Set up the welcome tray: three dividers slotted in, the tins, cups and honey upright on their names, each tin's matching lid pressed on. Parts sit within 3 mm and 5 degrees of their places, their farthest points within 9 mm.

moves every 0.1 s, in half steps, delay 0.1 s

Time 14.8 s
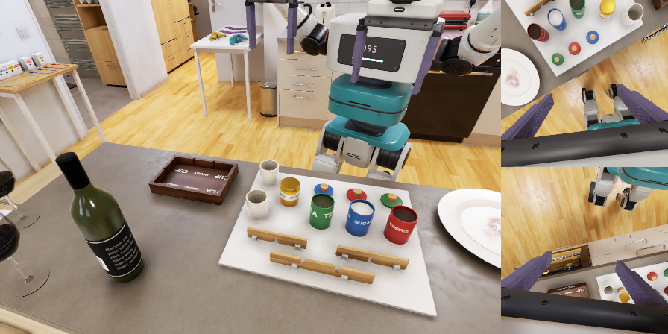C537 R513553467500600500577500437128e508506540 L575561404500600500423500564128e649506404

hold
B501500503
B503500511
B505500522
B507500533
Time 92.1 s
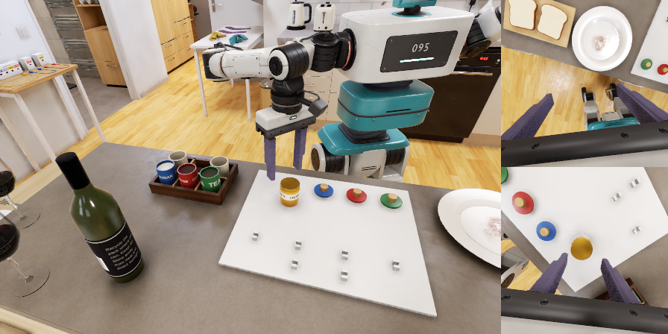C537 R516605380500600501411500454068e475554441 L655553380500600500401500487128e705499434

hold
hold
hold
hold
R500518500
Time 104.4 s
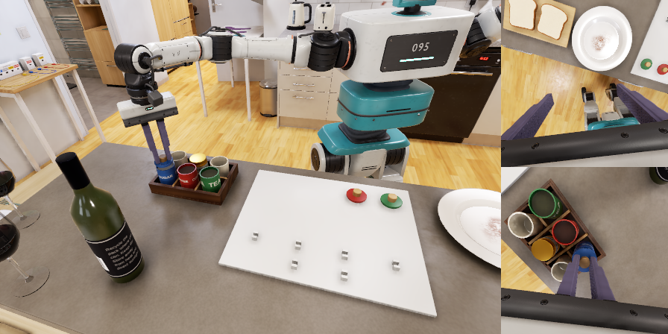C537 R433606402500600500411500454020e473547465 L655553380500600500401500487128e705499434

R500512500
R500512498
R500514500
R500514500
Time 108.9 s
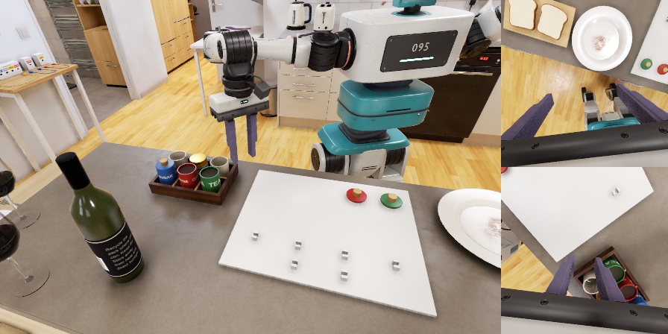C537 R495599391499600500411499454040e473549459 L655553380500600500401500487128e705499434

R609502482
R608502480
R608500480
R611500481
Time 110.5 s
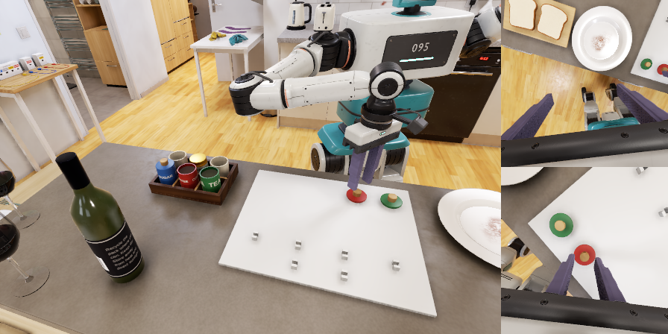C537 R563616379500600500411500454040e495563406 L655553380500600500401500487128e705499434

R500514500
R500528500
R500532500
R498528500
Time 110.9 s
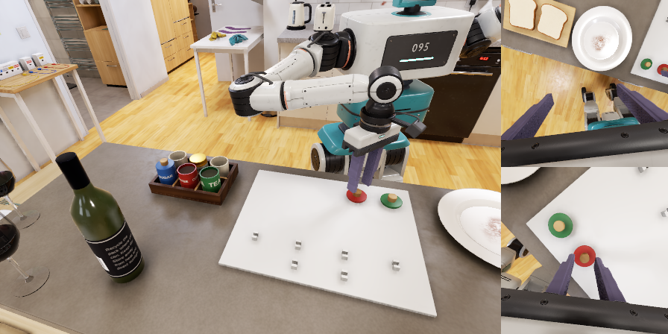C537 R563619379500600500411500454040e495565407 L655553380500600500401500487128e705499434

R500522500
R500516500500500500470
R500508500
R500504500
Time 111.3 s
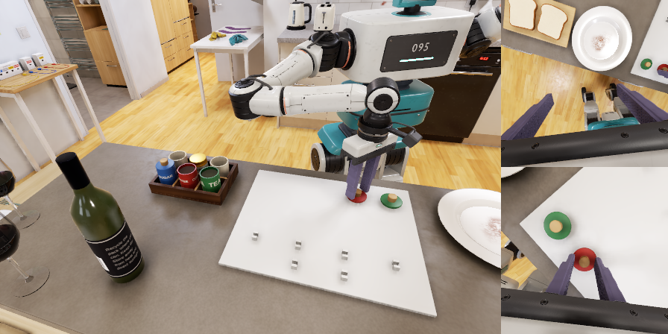C537 R563624379500600500411500454040e494566408 L655553380500600500401500487128e705499434

hold
hold
hold
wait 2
R498480500
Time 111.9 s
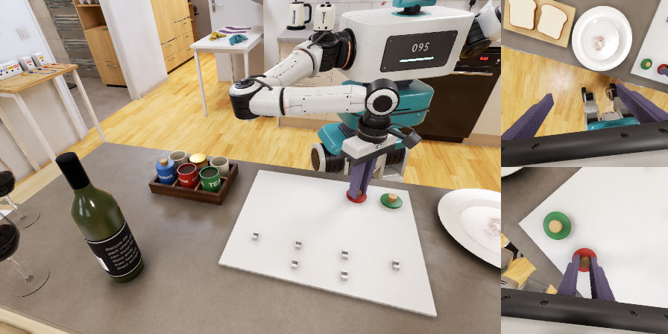C537 R563624379500600500411500454020e494566408 L655553380500600500401500487128e705499434

R494454501
R480428503
R463414507500500500500
R438422509
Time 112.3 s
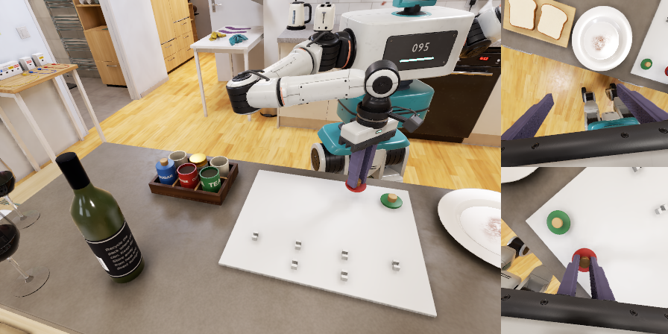C537 R559610380500600499411500454020e492561410 L655553380500600500401500487128e705499434

R416438512
R403460515
R397476515
R395490515
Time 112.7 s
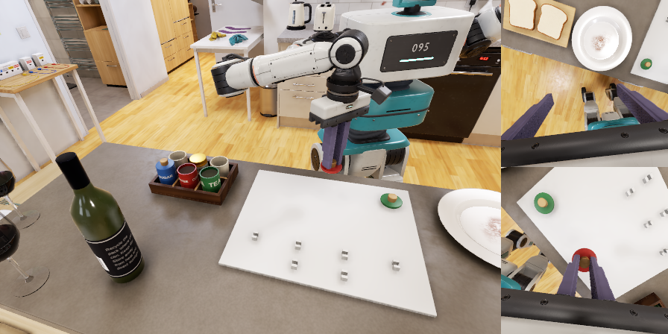C537 R541600383501600500411500454020e483557421 L655553380500600500401500487128e705499434

R393498516
R393500516
R393500516
R393500516
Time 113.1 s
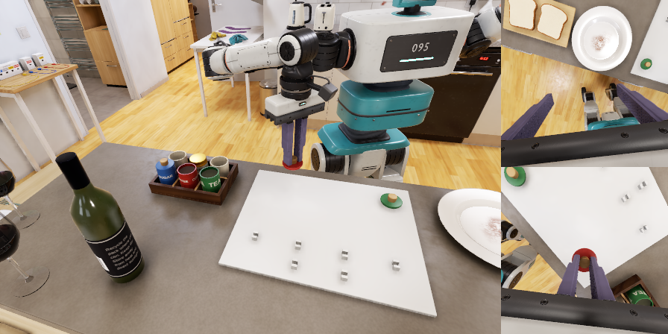C537 R517599386501600500411501454020e475553442 L655553380500600500401500487128e705499434

R393500516e491490572
R393500516e496494561
R393500516e499494554
R393500516
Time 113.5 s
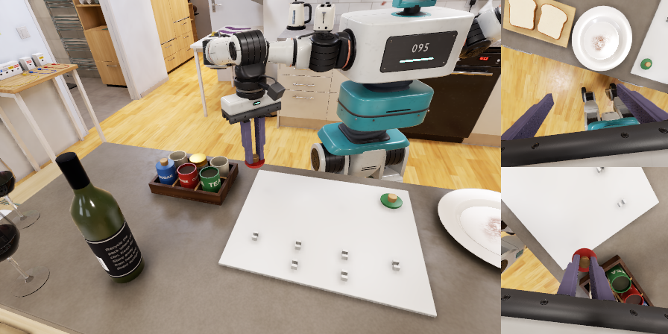C537 R494599390501600500411501454020e473551459 L655553380500600500401500487128e705499434

R392500514
R393502516
R393502516
R395504515
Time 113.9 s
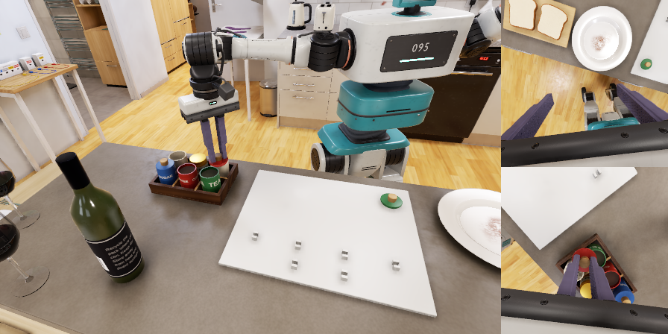C537 R467600394501600500411501454020e473548467 L655553380500600500401500487128e705499434

R402508513e500504500
R428512509
R456514505
R480510501
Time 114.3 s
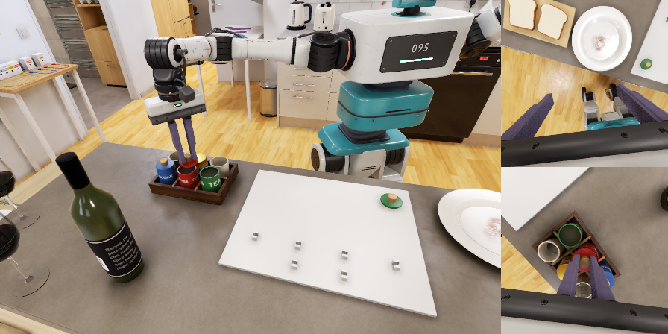C537 R451602396501600500411501454020e473549467 L655553380500600500401500487128e705499434

R494502499
hold
R502500500
R502502500
R500510500
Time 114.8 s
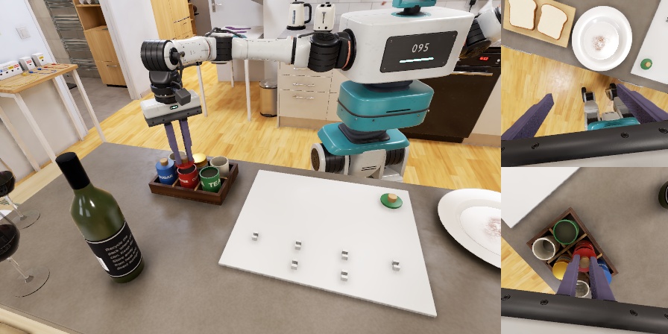C537 R449603397500600500411500454020e473549467 L655553380500600500401500487128e705499434

R500516500
R500518500
R500516502
R500512500
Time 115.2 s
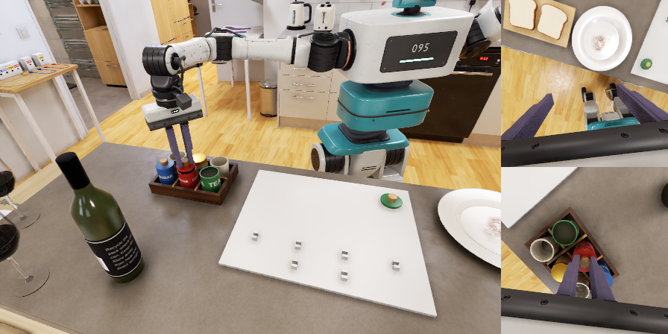C537 R449606397500600500411500454020e473549467 L655553380500600500401500487128e705499434

R500512500
R500514500
R500514500
R500522500
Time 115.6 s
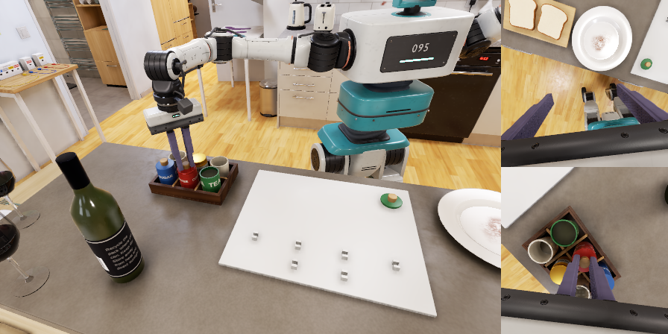C537 R450608397500600500411500454020e473548468 L655553380500600500401500487128e705499434

R500528500
R500530500
R500530500
R500532500
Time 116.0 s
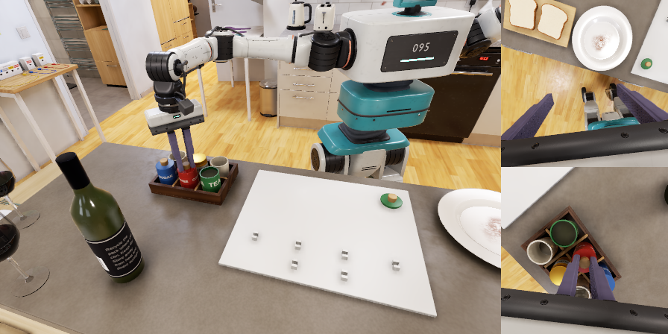C537 R450609397499600499411499454020e474548468 L655553381500600500401500487128e705499434

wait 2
R500520500
R500508500
R500500500
R500494500
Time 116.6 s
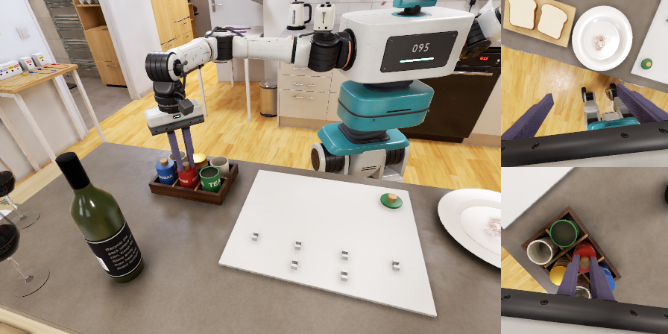C537 R450609397500600499411499454020e474548468 L655553380500600500401500487128e705499434

R500492500
hold
hold
hold
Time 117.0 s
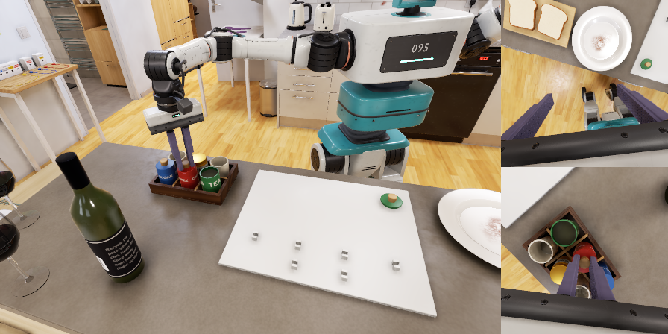C537 R449608397500600500411500454020e473548468 L655553380500600500401500487128e705499434

R500502500
R500504500
R498506500
R498506500500500500520
R500502500
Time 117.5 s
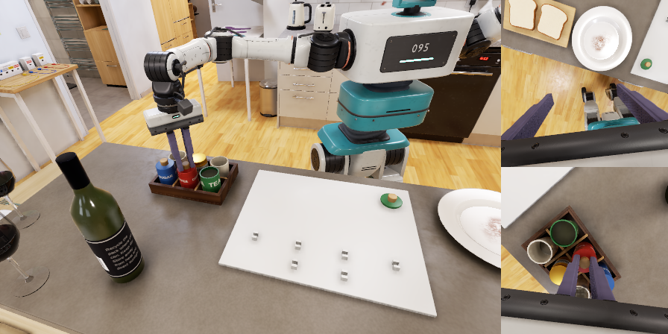C537 R449608397500600500411500454020e473548468 L655553380500600500401500487128e705499434

R500500500
hold
hold
hold
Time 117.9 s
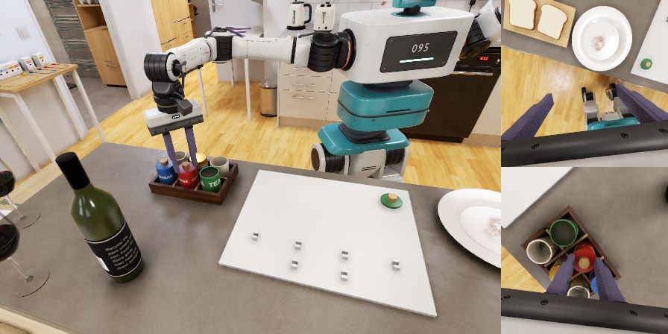C537 R449608397500600500411500454040e473548468 L655553380500600500401500487128e705499434

hold
hold
R506480499
R518460498
R548458493e499504496
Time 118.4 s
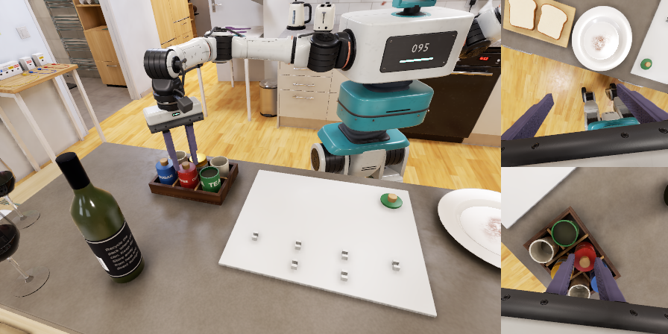C537 R451604396500600500411500454040e473548467 L655553380500600500401500487128e705499434

R577466485e499508496
R595480483e499506494
R603494483
R605500483
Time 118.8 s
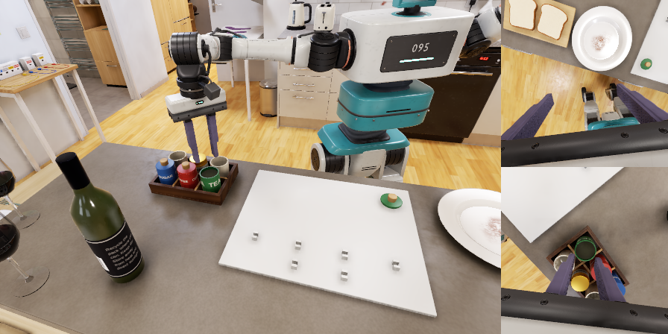C537 R471599393499600500411499454040e473549466 L655553380500600500401500487128e705499434

R604502481
R604502481
R604500481
R605500483
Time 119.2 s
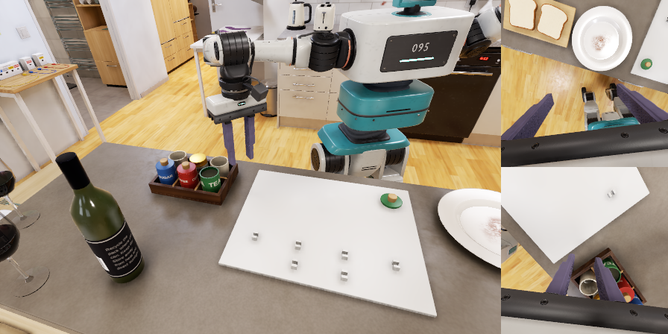C537 R491599389499600500411499454040e473550461 L655553380500600500401500487128e705499434

R605500483
R602500481
R602500481
R605502483
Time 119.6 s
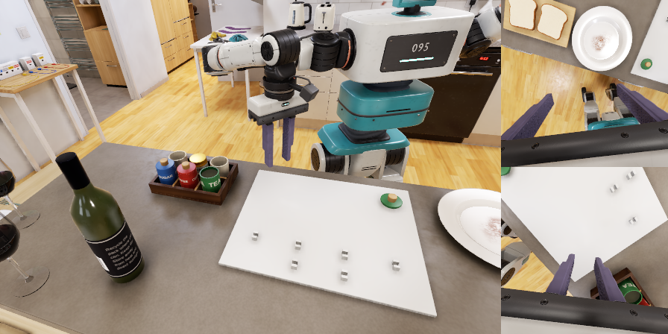C537 R514599385499600500411499454040e474552448 L655553380500600500401500487128e705499434

R605500483
R604500481e534512410
R604500481e542506410
R604500481e550504410
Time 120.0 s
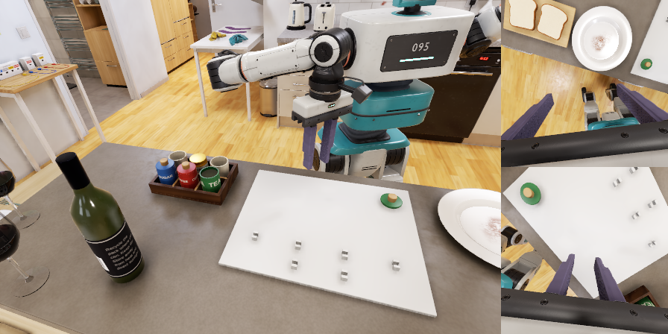C537 R537599381499600500411499454040e480556428 L655553380500600500401500487128e705498434

R604500481e555492415
R604502481e559482422
R603506483e564478431 Le502496500
R601516484e567488436
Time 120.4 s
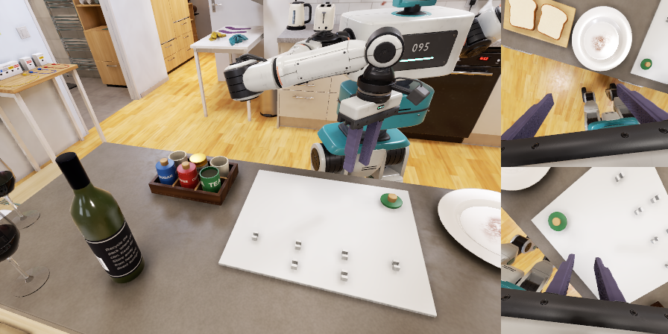C537 R560600377499600500411500454040e493554408 L655553380500600500401500487128e705499434

R597528483e568504442
R585546484
R565560488
R538558495
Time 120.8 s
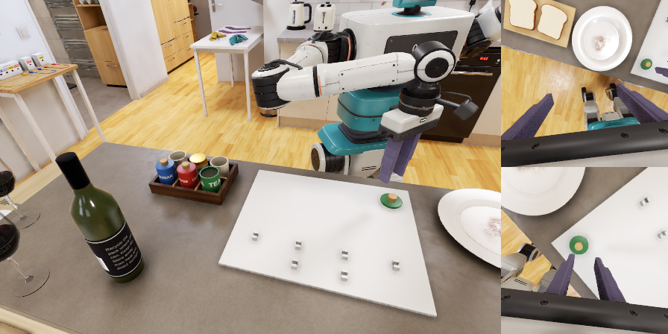C537 R580608373499600500411499454040e508554395 L655553380500600500401500487128e705499434

R514544497
R504524499
hold
hold
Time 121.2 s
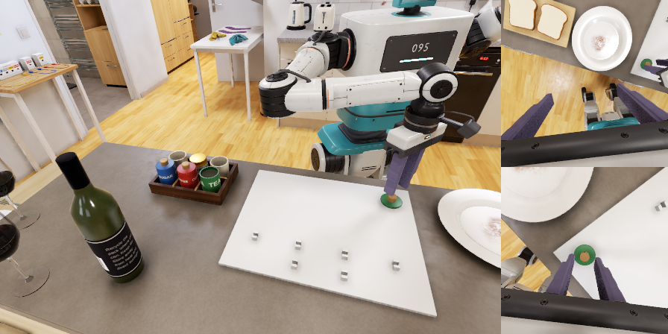C537 R584616373500600500411500454040e512559393 L655553380500600500401500487128e705499434

hold
R498514500
R498528500
R500532500
R500528500
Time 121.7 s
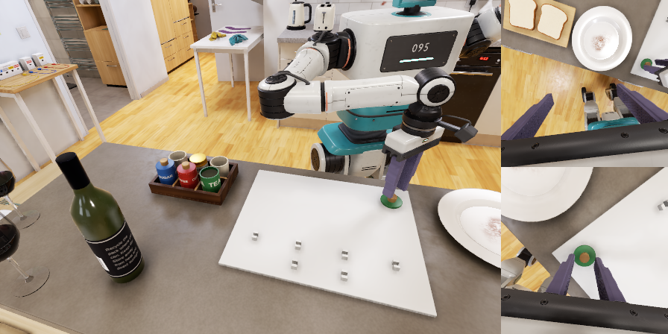C537 R583619373500600500411500454040e511561393 L655553380500600500401500487128e705499434

R500522500
R500516500500500500470
R500510500
hold
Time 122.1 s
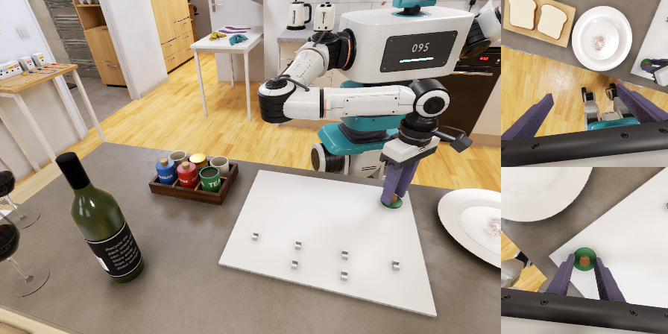C537 R583624373500600500411500454040e511563393 L655553380500600500401500487128e705499434

R500502500
hold
hold
hold
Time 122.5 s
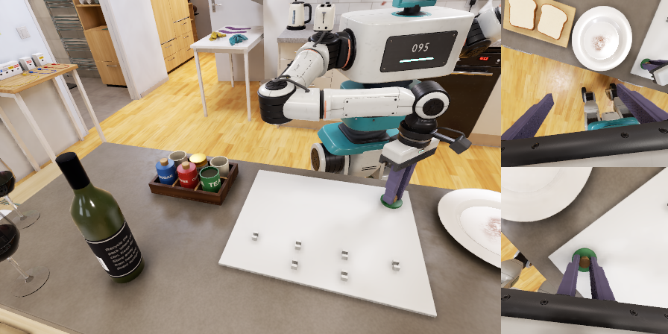C537 R583624373500600500411500454020e511563393 L655553380500600500401500487128e705499434

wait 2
R498480500
R494456501
R484432502
R468418504
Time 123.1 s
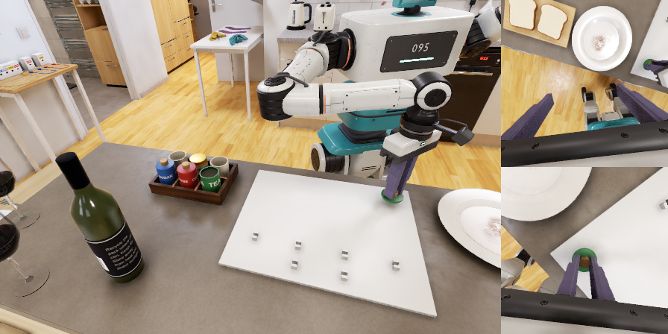C537 R582618373500600500411500454020e511561393 L655553380500600500401500487128e705499434

R445422509
R425436512
R411456513
R403474515
